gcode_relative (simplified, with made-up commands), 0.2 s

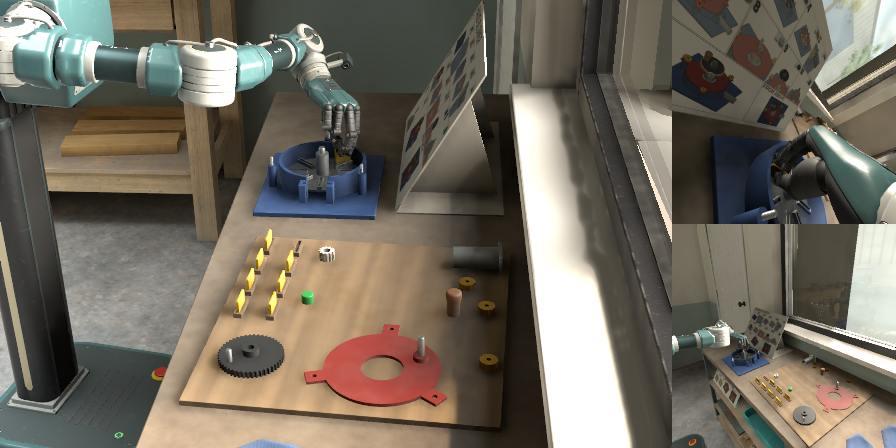R 571 99 54, 10 -35 -93, 81 -51 28, 0, tips 15 39 124, 24 54 126, 6 55 125, -10 43 56, -22 42 51. Base. Camera 1097 -1705 906, -25 84 -47, 96 27 -3

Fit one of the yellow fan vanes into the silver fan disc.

G91 G1 X2.5 Y-1.6 Z-1.3 A4.4 B2.2 C-0.1 S0.0
